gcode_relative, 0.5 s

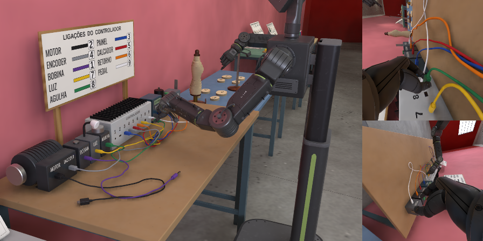R 450 -369 224, 58 5 -81, -9 100 0, 14, tips 12 21 104, 13 58 105, 6 36 62, -8 34 55, -18 33 50. L 607 163 55, 70 -3 -72, 0 100 -4, 3, tips 17 -28 105, 14 -50 105, 5 -37 53, -8 -36 47, -19 -35 42. Base. Camera -147 1719 652, 35 -88 -33, -92 -38 2

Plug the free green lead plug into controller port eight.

T1 G91 G1 X0.0 Y0.0 Z0.0 A0.0 B0.0 C0.0 S14.2
T2 G91 G1 X17.7 Y5.6 Z-6.7 A-1.3 B3.0 C2.0 S0.0
T2 M100 (thumb) -2.3 2.2 0.9
T2 M100 (index) -0.2 -2.5 1.6
